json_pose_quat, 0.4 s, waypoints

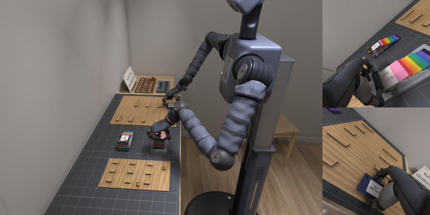R 368 -434 28, 0 0 -100, 100 -4 0, 60, tips 15 9 125, 23 85 126, 6 84 125, -9 40 66, -21 39 59. L 433 72 86, 1 0 -100, -100 5 -1, 33, tips 15 -14 110, 15 -79 110, 6 -44 68, -10 -41 61, -22 -40 55. Base. Camera 390 1066 802, 3 -88 -47, -100 -3 0
{"right": {"position": [0.368, -0.434, 0.028], "rotation": [0.001, 0.722, 0.692, 0.002], "gripper": 0.060, "thumb": [0.015, 0.009, 0.125], "index": [0.023, 0.085, 0.126], "middle": [0.006, 0.084, 0.125], "ring": [-0.009, 0.040, 0.066], "little": [-0.021, 0.039, 0.059]}, "left": {"position": [0.433, 0.072, 0.086], "rotation": [0.004, -0.689, 0.725, -0.001], "gripper": 0.033, "thumb": [0.015, -0.014, 0.110], "index": [0.015, -0.079, 0.110], "middle": [0.006, -0.044, 0.068], "ring": [-0.010, -0.041, 0.061], "little": [-0.022, -0.040, 0.055]}, "base": [0.000, 0.000, 0.000]}

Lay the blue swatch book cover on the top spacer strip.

{"right": {"position": [0.367, -0.434, 0.028], "gripper": 0.053, "thumb": [0.015, 0.012, 0.125], "index": [0.023, 0.082, 0.126], "middle": [0.006, 0.081, 0.125]}, "left": {"position": [0.433, 0.072, 0.080], "gripper": 0.018, "thumb": [0.015, -0.016, 0.109], "index": [0.016, -0.076, 0.109], "ring": [-0.010, -0.040, 0.061], "little": [-0.021, -0.040, 0.055]}}
